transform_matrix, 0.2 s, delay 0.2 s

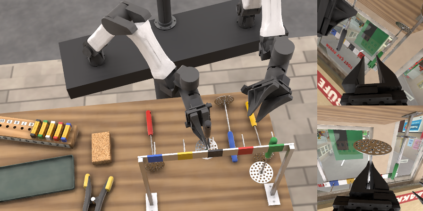R 574 -35 143, 100 1 -3, -1 100 7, 4. L 559 110 214, 81 -58 -6, 41 64 -65, 32. Camera 1116 -246 1228, -55 8 -83, 26 96 -8
right matrix: -0.034 -0.005 0.999 0.574 0.068 0.998 0.007 -0.035 -0.997 0.068 -0.034 0.143; gripper: 0.004
left matrix: -0.416 0.407 0.813 0.559 -0.507 0.639 -0.579 0.110 -0.755 -0.653 -0.060 0.214; gripper: 0.032

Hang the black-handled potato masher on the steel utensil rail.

right matrix: 0.028 -0.011 1.000 0.592 0.026 1.000 0.011 -0.036 -0.999 0.026 0.029 0.143; gripper: 0.000
left matrix: -0.416 0.406 0.814 0.559 -0.507 0.639 -0.578 0.110 -0.755 -0.653 -0.060 0.214; gripper: 0.031
